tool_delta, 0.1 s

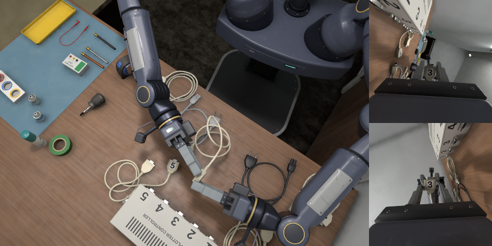R 31 631 109, 50 9 -86, 17 97 20, 43. L 33 638 72, -90 7 43, -16 -97 -18, 30. Camera 771, 0 94 34, 100 0 0

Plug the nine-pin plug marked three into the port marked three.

R500500508500500500500 L500500500500500500491
